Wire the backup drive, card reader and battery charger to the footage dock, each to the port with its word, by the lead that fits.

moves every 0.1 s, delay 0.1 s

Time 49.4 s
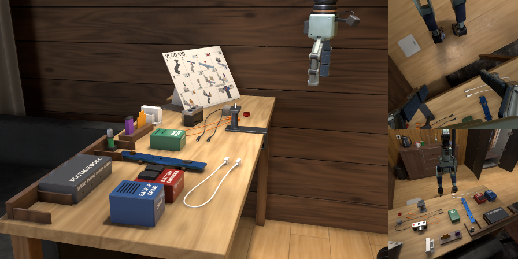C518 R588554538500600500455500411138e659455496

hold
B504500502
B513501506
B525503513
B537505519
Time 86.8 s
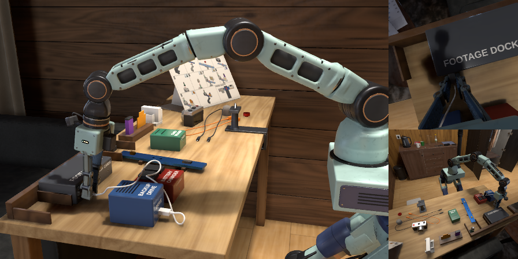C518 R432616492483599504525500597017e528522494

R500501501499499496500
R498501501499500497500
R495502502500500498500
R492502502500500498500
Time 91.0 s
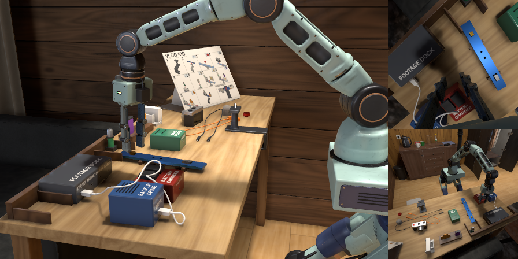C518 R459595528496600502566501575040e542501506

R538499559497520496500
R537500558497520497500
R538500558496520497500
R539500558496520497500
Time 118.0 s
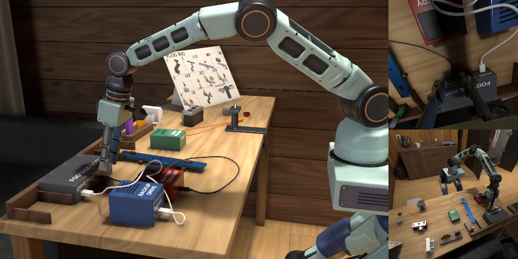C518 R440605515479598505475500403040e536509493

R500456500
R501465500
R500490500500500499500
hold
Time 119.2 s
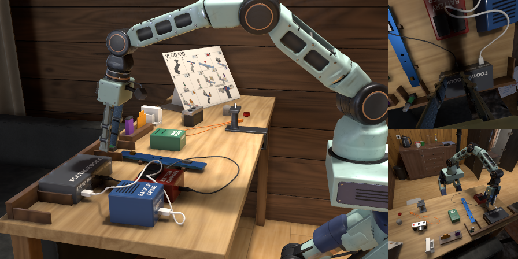C518 R441593521480598505475500403040e538506498

B506472500
B507469500
B507467500
B508466500
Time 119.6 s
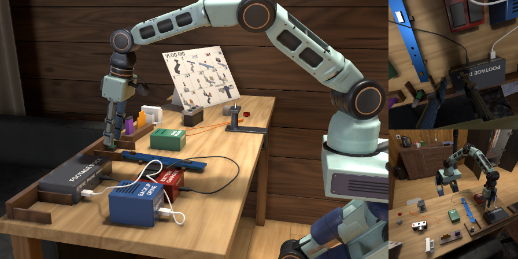C518 R441593534480598505475500403040e538506511

B508464500
B508464500
B508463500
B508464500
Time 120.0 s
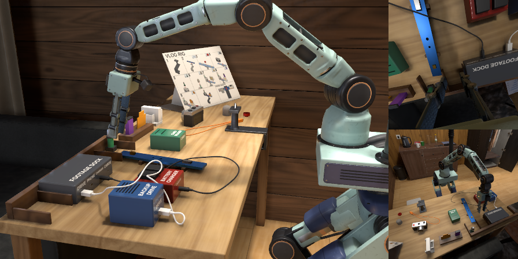C518 R441593551480598505475500403040e539506527

B508465500
B508467499
B508469499
B507472500
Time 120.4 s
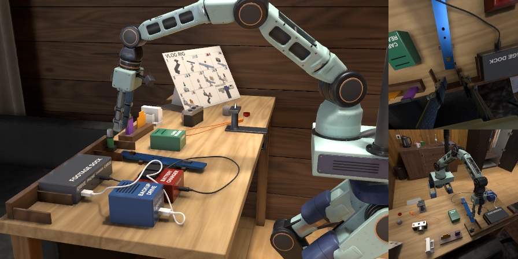C518 R441593567480598505475500403040e539506543

B505475501
B504479500
B504483500
B503487500
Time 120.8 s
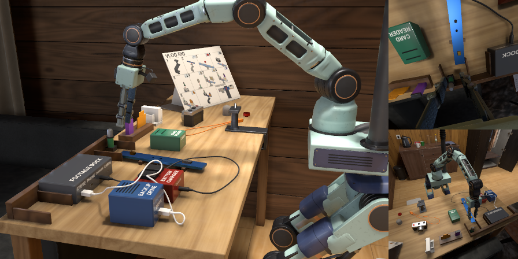C518 R442593577480598505475500403040e539506554

B502492500
hold
hold
hold
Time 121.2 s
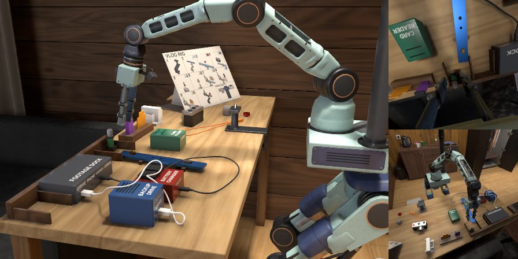C518 R442593580480598505475500403040e539506558

hold
hold
R520507519499516499490
R540512539499532498500
R549508547498537498500
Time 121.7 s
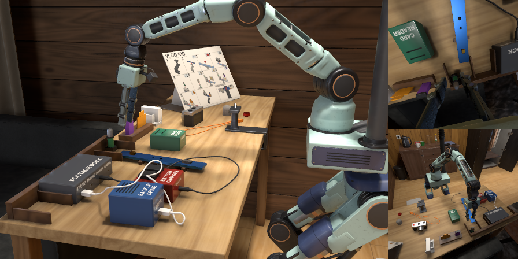C518 R445594583481598506466500406040e540504558

R549502547498537497500
R550499549498537497500
R550499549498537497500
R550500548497537497500
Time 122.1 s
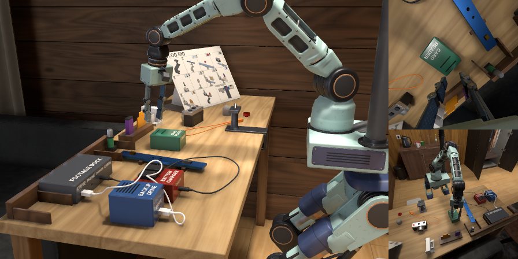C518 R466597604490599512421499439036e547497560

R550500548497537498500e503497510
R551500550497538499500e502498512
R551500549497538499500e501499516
R550500549497537500500e500500520
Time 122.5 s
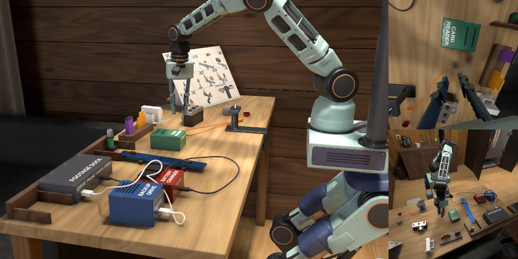C518 R488597626498600510400499492030e549495565

R550500548497536500500
R550499549497536501500
R550502548498537501500
R547511545498537501500
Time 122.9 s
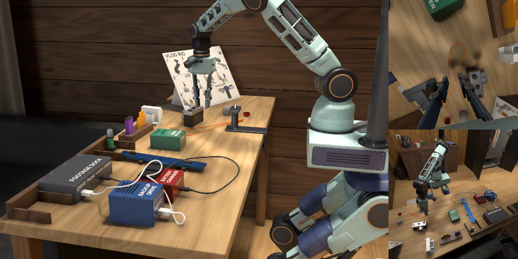C518 R509596648502600504412500547030e549495575

R541520538498535502500
R527527525499525502500
R513528512500513501500
R505523505501507500500e490512505
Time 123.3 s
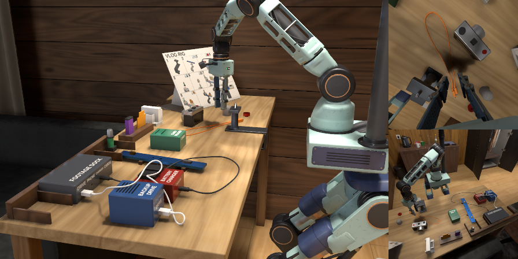C518 R526604665500600499445501583030e547500587

R503514503501504500500
R501506501
hold
hold
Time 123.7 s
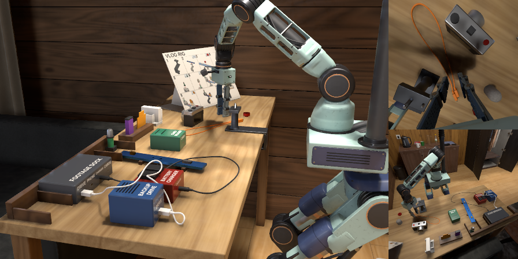C518 R527611666500600500451500587030e544504589

hold
hold
R495502497500500500485
R490504494500499500500
R488505493
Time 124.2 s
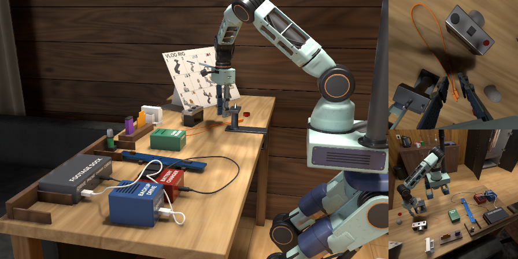C518 R527612666500600500451500587029e544504589

R488505493
R488506493500499500500
R489506493
R489505493
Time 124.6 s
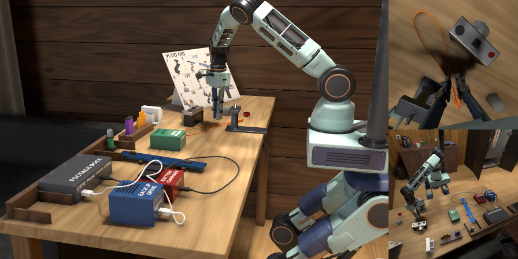C518 R521614663500600500450500586015e542505587

R489505494500499500500
R492506495
R495506497
R498506498
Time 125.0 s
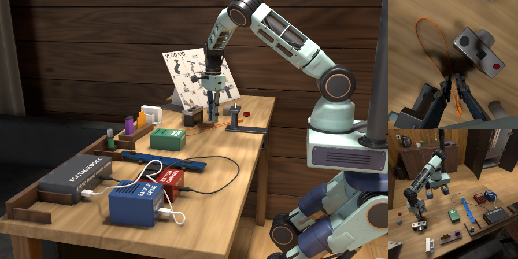C518 R517617660500600500449500586015e540507585

R499506500
R500506500
R500505500
R501503500
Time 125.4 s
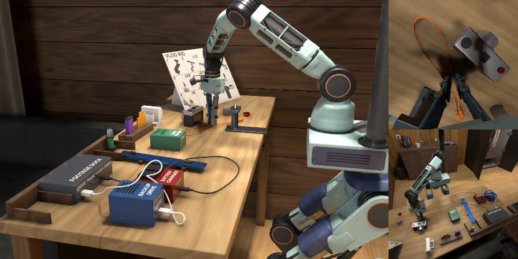C518 R516619659500600500449500586015e539508586

hold
R500500500
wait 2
R500501500
R500502500
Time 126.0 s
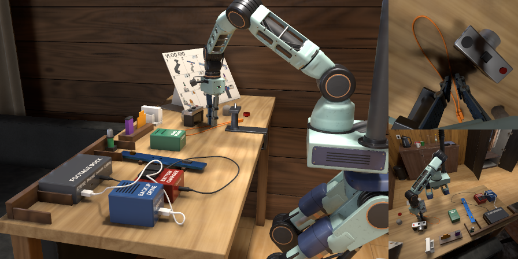C518 R517620659500600500449500586015e539508586

hold
hold
R500501500500500500485
hold
hold
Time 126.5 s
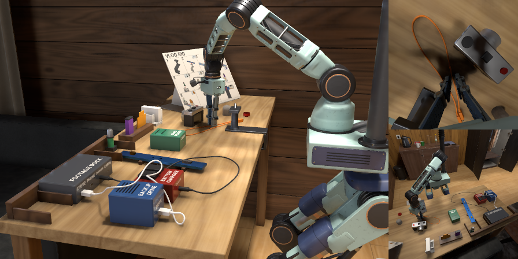C518 R516620659500600500449500586015e539508586

hold
hold
hold
R498498500500497500500
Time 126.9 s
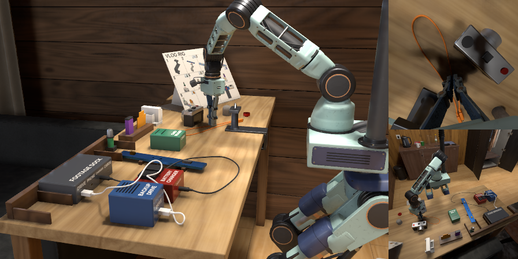C518 R517621659500600500449500586003e539509586

R496496499500493500500
R493497498500489500500
R491499497500485500500
R490500497500482500500
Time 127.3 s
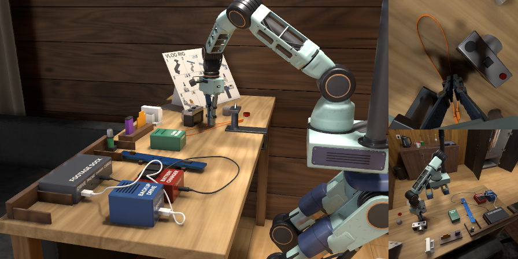C518 R515620659500600500440500580003e540508586

R490500497500483500500
R493501497500488500500
R495503498500492500500
R497503499500495500500
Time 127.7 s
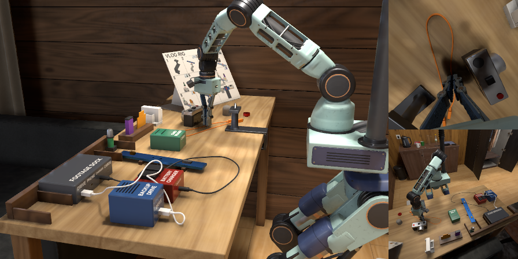C518 R511620657500600500423500564003e540507587

hold
hold
R500500500
hold
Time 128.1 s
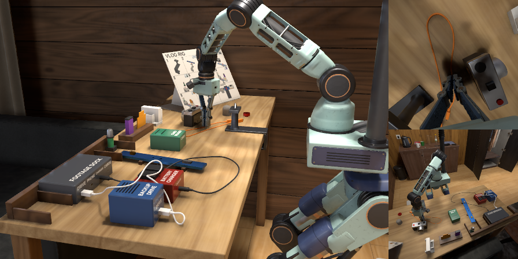C518 R510620657500600500421500561003e540508587

hold
R494500495
R490500490
R492500492500499500500
hold
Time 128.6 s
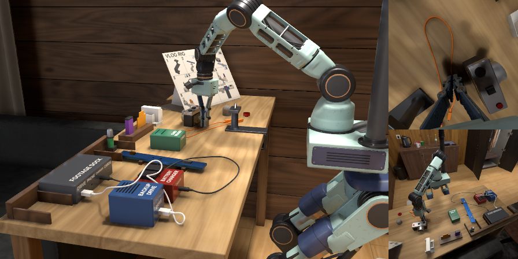C518 R508620655500600500421500561003e539508585

R500500500
hold
R500500500500500500513
R500500500
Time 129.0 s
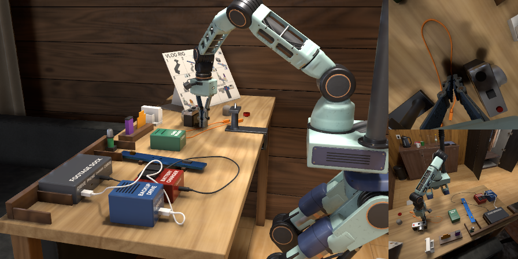C518 R507620654500600500420500560003e539508585

hold
hold
R500500500
R500495500
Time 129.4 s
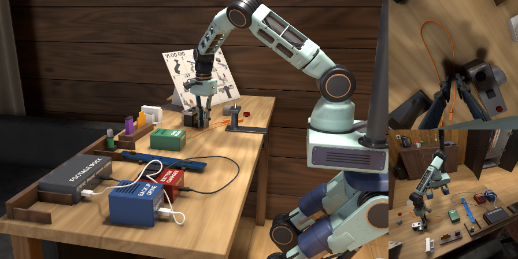C518 R507620654500600500420500560016e539508585

R500490500
R500492500
hold
hold
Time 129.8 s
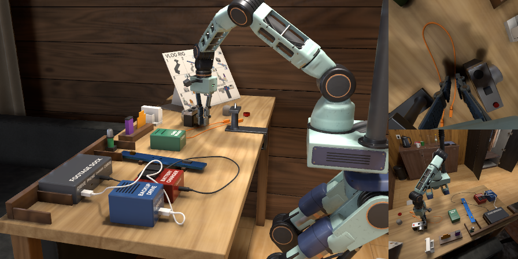C518 R507618654500600500420500560016e540506584

R502485501500497500532e503495496
R504471503500491500500
R509474505500478500500
R514484509500466499500
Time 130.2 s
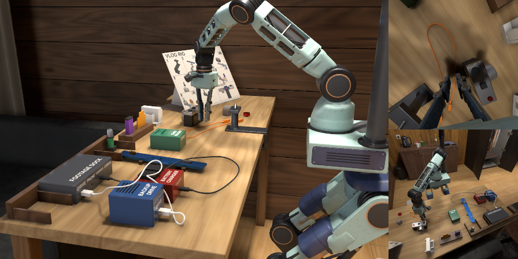C518 R508611655500600500416500555023e542504583

R517489510499461499500
R517490510499460499500
R518491511500459499500
R517492511500460500500
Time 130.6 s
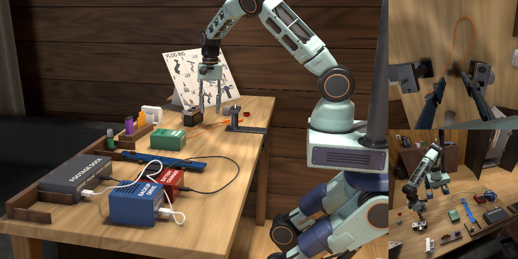C518 R515605659500600500400500502048e550497589

R517494511499460500500
R518496511499460499500e514494511
R519498511500460499500e513495510
R519499511500459500500e515495513
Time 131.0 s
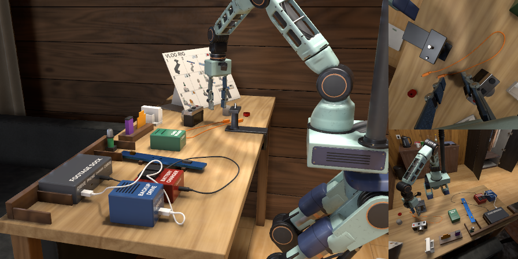C518 R523602664500600500417500444048e557493594

R519500512498460501500e516497517
R519502512495461502500e514500522
R519503512492461502500
R518505512490462501500
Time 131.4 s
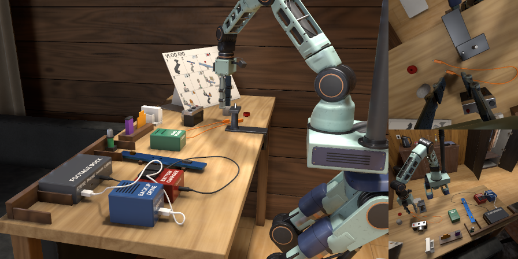C518 R531602670499600496466496406048e564492602

R516507513488462500500
R515507513486462499500
R515507512485463497500
R514508510487465495500
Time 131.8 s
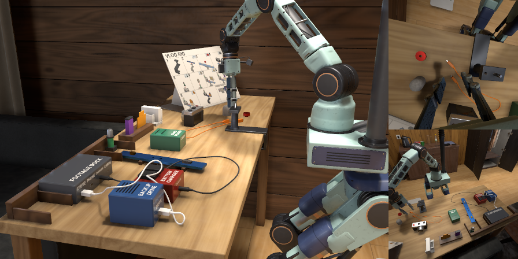C518 R538604676506598479523478405048e566500617

R511512505491475496500
R508515500495487497500
R506512498498493498500
R503507499
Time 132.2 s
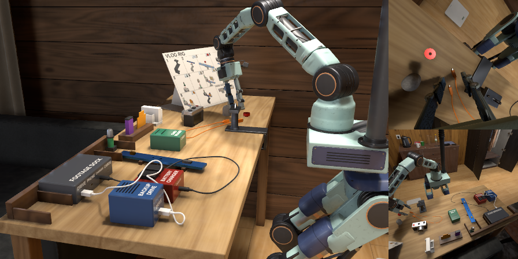C518 R544609678521593470554463425048e563511626

R501503499500499500500
hold
hold
hold
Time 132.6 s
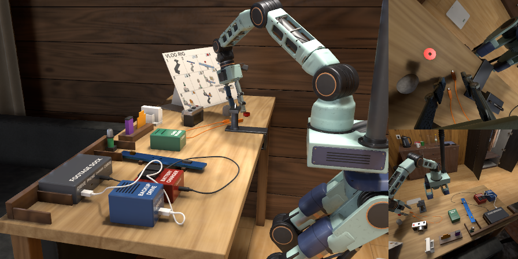C518 R544611678523593470556462427048e563512626

hold
R499507497500500500467
R498513495500499500500
R498513495
R499510496
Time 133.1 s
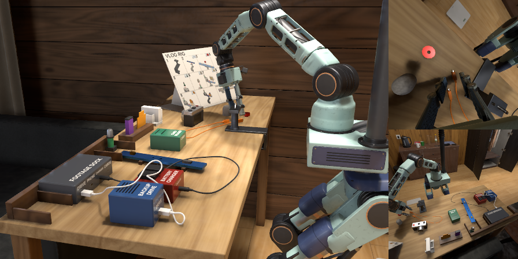C518 R544615676523593470557462427033e562512626

R499508498
R500506499
R500503500
R500502500
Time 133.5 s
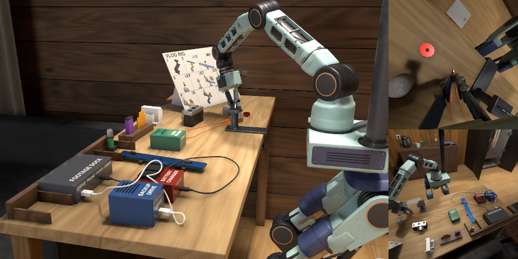C518 R544618676523593470557462427015e562513626

hold
hold
R502501498
R503501496
R504501495501500501500
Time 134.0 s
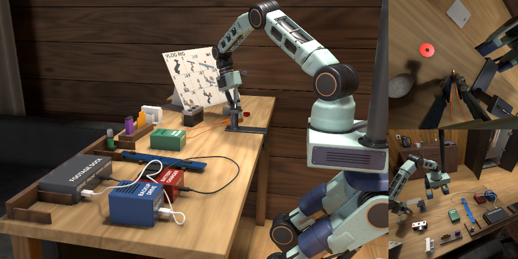C518 R544618675523593470557462427015e562513626

R504502495502500502500
R504503496505500503500
R503503497509500505500
R502502498514499507500e507471473
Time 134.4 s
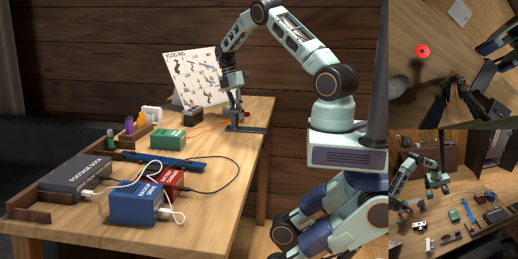C518 R545618673521594474558466426016e563508623

R501501498518498507500
R500499497520499505500
R501499497518499503500
R500499498510499502500
